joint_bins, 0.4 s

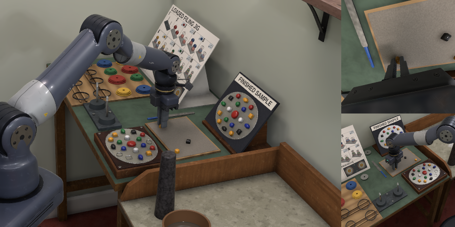R joints 17 66 48 0 66 17, 646 -182 29, -1 0 -100, -56 -83 0, 12. Torso joints 505. Camera -943 -818 972, 83 32 -47, 39 -92 7

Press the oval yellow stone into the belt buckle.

129 116 139 128 129 93 0 128
